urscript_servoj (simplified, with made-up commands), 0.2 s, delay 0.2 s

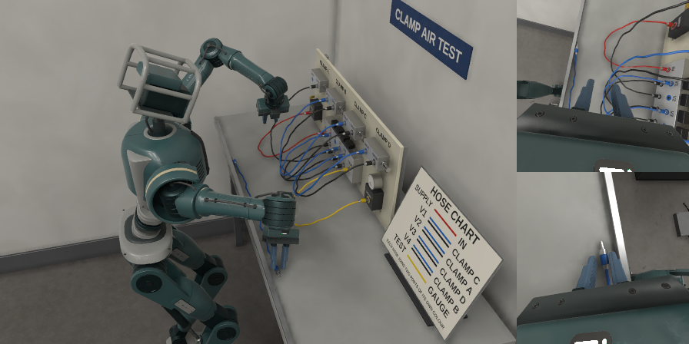R joints 100 38 -129 115 -90 91 -21, 330 -273 21, -24 -51 -83, -96 -2 29, 24. L joints 133 27 -121 100 -70 104 -32, 434 219 276, 1 51 -86, 100 -1 0, 32. Torso joints 367. Base. Camera 41 -1427 1228, 16 80 -58, 97 -23 -4
right: servoj([1.7504, 0.6639, -2.2435, 2.0145, -1.5735, 1.5914, -0.3683])
right: rq_move(200)
left: servoj([2.3146, 0.4791, -2.1033, 1.7497, -1.2277, 1.8162, -0.5654])
left: rq_move(180)
set_torso([0.367])
set_base([0.000, 0.000, 0.0000])

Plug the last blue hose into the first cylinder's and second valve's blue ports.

right: servoj([1.7280, 0.7139, -2.2156, 2.1139, -1.7460, 1.5807, -0.2190])
right: rq_move(198)
left: servoj([2.3147, 0.4783, -2.1030, 1.7489, -1.2272, 1.8168, -0.5656])
